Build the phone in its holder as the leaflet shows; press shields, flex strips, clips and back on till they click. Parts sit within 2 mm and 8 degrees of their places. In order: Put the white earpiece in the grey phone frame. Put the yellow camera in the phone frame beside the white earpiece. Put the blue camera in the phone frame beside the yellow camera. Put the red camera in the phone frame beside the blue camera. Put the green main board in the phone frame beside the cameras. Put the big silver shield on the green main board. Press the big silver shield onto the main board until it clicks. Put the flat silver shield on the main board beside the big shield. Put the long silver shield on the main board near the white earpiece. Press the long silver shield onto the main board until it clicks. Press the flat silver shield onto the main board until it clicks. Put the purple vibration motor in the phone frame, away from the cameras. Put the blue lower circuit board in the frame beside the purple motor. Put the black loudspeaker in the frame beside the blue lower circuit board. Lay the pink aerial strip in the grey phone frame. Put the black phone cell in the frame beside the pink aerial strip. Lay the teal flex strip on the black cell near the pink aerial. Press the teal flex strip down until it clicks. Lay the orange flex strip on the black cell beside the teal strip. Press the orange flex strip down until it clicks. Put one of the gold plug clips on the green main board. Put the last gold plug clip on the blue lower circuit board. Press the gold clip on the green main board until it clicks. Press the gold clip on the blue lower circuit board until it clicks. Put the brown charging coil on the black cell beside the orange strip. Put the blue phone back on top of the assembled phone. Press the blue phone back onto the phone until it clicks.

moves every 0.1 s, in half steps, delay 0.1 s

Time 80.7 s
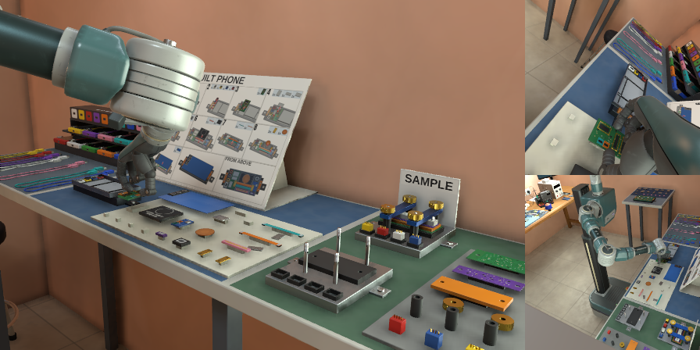C514 R436573497503600496427505568019t517523607i517569608m506545563r490541557l478541551e466509406

R458466544503500503500e494490540
R436466568505498506500e486492567
R423480583506498508500e474506580
R415492589505500510500e464516585
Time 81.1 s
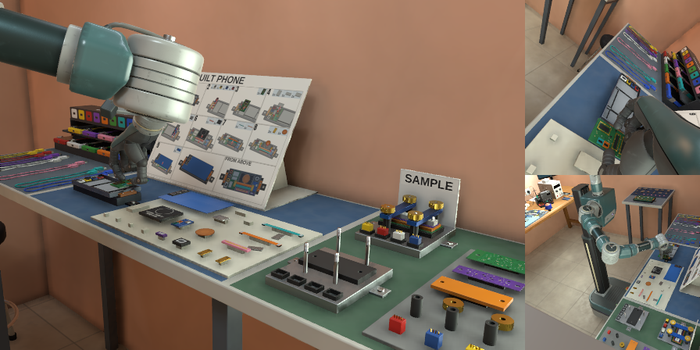C514 R429568506501600498426502568019t517523607i517569608m506545563r490542556l478542551e464507414

R417498588505500510500e458516584
R424506580506500508500
R433512572507500506500
R446526555505500506500
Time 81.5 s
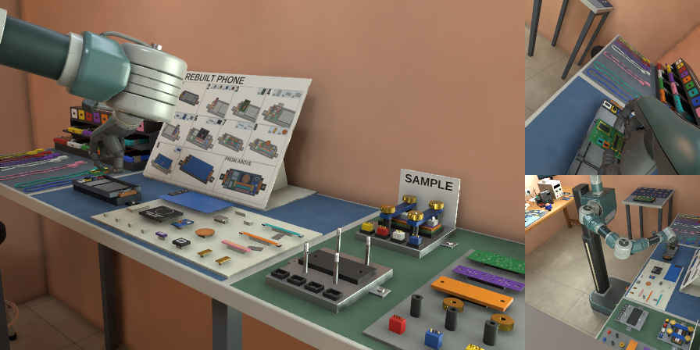C514 R412567525494600502426494567019t517523607i517569608m506545563r489542556l478542551e456511432

R464534537
R482526518
hold
hold
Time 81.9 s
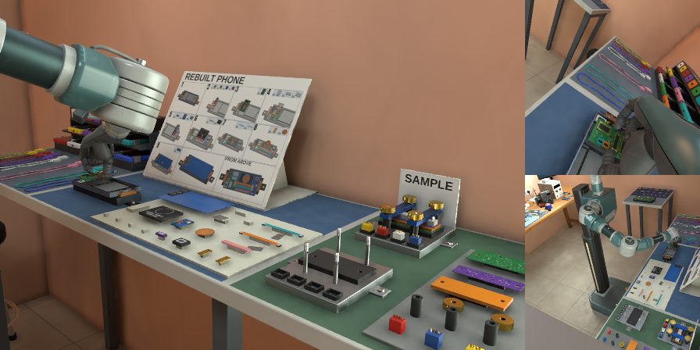C514 R404573534491600503426491567019t517523607i517569608m506545563r489542556l478542551e448515440

R498498499502500501500
hold
hold
R496504499500502500500
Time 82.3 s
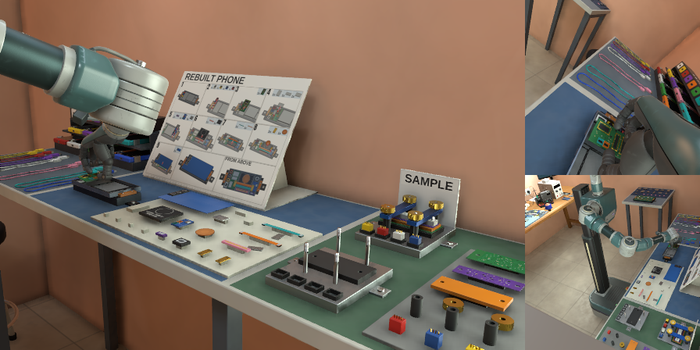C514 R404573534491599504426490567019t517523607i517569608m506545563r489542556l478542551e448516440

R496508499498502501500
R498510499
R498510499500500500500
R496508499
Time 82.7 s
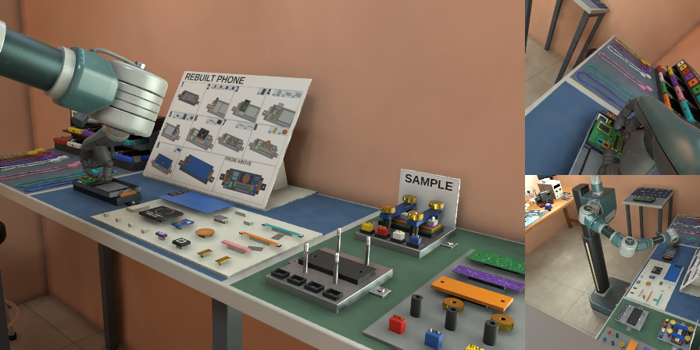C514 R404574534490599503427490568019t517523607i517569608m506545563r489542556l478542551e448516440

R498504499
R498502499
hold
hold
